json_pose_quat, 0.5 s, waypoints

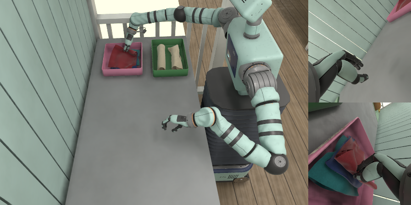R 656 -398 62, 34 -15 -93, 26 96 -6, 1, tips 12 32 105, 18 45 106, 4 46 105. L 417 310 166, 37 0 -93, -89 26 -36, 24, tips 13 -21 104, 17 -58 105, 4 -57 105. Base. Camera 483 920 1067, 0 -65 -76, -100 2 -2
{"right": {"position": [0.656, -0.398, 0.062], "rotation": [0.182, 0.126, 0.974, -0.052], "gripper": 0.001, "thumb": [0.012, 0.032, 0.105], "index": [0.018, 0.045, 0.106], "middle": [0.004, 0.046, 0.105]}, "left": {"position": [0.417, 0.310, 0.166], "rotation": [0.150, -0.596, 0.780, -0.117], "gripper": 0.024, "thumb": [0.013, -0.021, 0.104], "index": [0.017, -0.058, 0.105], "middle": [0.004, -0.057, 0.105]}, "base": [0.000, 0.000, 0.000]}

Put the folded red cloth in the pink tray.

{"right": {"position": [0.655, -0.399, 0.061], "rotation": [0.177, 0.120, 0.975, -0.055], "gripper": 0.000, "thumb": [0.013, 0.035, 0.104], "index": [0.018, 0.043, 0.105], "middle": [0.004, 0.045, 0.105]}, "left": {"rotation": [0.150, -0.596, 0.780, -0.118], "middle": [0.004, -0.058, 0.105]}}
